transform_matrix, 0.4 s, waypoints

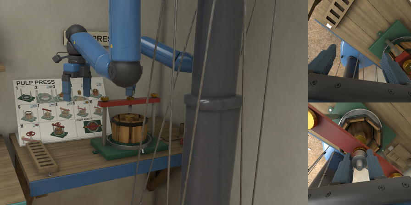R 389 4 992, 0 0 -100, 72 -69 0, 31. L 347 252 1003, 0 0 -100, 46 -89 0, 94. Base. Camera -803 650 1270, 82 -53 -23, -53 -85 5
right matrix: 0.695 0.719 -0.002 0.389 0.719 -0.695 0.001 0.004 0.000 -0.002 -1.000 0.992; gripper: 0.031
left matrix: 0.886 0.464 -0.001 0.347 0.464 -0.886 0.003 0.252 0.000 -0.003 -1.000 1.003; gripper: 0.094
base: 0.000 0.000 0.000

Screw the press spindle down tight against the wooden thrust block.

right matrix: 0.695 0.719 -0.002 0.388 0.719 -0.695 0.001 0.004 -0.001 -0.002 -1.000 0.993; gripper: 0.046
left matrix: 0.886 0.464 -0.001 0.347 0.464 -0.886 0.003 0.252 0.001 -0.003 -1.000 1.003
